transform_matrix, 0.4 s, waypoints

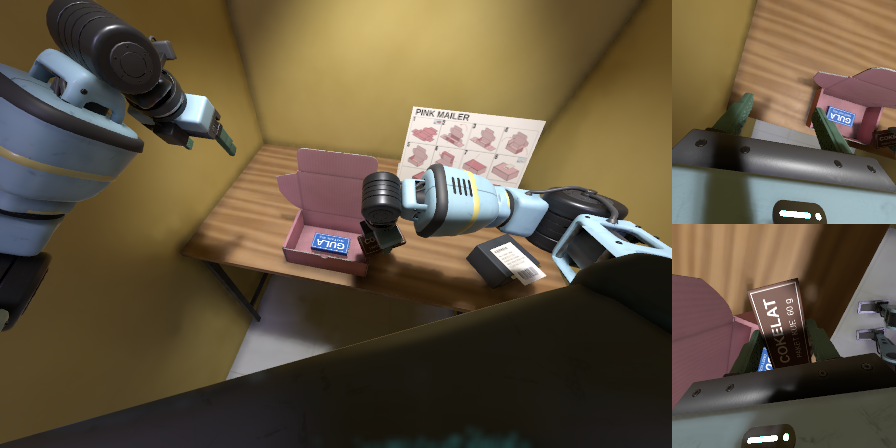R 455 -218 130, 21 -24 -95, -98 -8 -19, 57. L 613 132 358, 49 -10 -87, -35 -93 -9, 80. Base. Camera 146 -19 605, 63 -16 -76, -24 -97 0
right matrix: 0.028 -0.978 0.206 0.455 -0.968 -0.078 -0.238 -0.218 0.249 -0.193 -0.949 0.130; gripper: 0.057
left matrix: 0.800 -0.352 0.485 0.613 -0.350 -0.931 -0.099 0.132 0.487 -0.091 -0.869 0.358; gripper: 0.080
base: 0.000 0.000 0.000

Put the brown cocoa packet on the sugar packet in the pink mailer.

right matrix: -0.444 -0.882 0.158 0.531 -0.885 0.405 -0.229 -0.103 0.138 -0.242 -0.960 0.123; gripper: 0.055
left matrix: 0.801 -0.353 0.484 0.613 -0.350 -0.931 -0.099 0.132 0.486 -0.090 -0.869 0.358
